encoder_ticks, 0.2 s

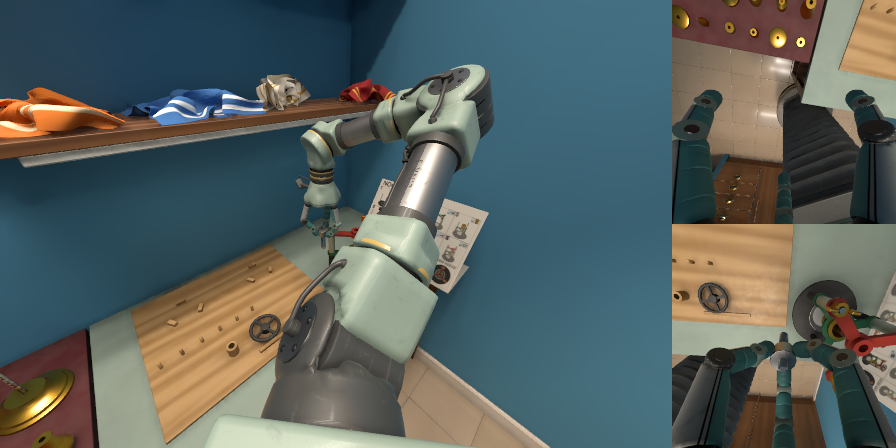R joints 40 135 -65 108 -84 81 -73, 125 -632 270, 0 0 -100, -92 -40 -1, 24, tips 0 -21 146, 17 10 145, -17 10 145. L joints 111 9 -89 90 -108 116 -46, 451 -29 325, 0 0 -100, 0 -100 0, 142, tips 0 82 147, 71 -41 147, -71 -41 147. Torso joints 379. Base. Head -84 32. Camera 33 -92 636, 9 -84 -53, -99 -10 0
2507,3590,1311,3272,1096,2969,1222,24,0,-21,146,17,10,145,-17,10,145,3306,2150,1037,3072,818,3362,1521,142,0,82,147,71,-41,147,-71,-41,147,379,0,0,2048,1092,2413

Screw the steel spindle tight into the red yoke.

2522,3609,1268,3153,1109,3030,763,9,0,-6,138,-2,-1,134,2,-1,134,3306,2150,1037,3072,818,3362,1521,142,0,82,147,71,-41,147,-71,-41,147,379,0,0,2048,1093,2413
